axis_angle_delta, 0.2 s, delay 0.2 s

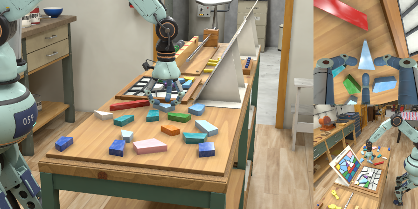R 506 139 36, 0 0 -100, 84 55 0, 43, tips 0 -30 132, 25 15 133, -25 15 133. Base. Camera 855 -1368 519, -23 93 -30, 97 25 0

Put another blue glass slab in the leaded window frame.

position: 0.0 0.0 -1.3; rotation: 0.10 -0.95 0.29 0.1; gripper: 4.3; thumb: 0.0 0.1 0.0; index: 0.0 0.0 0.0; middle: 0.0 0.0 0.0
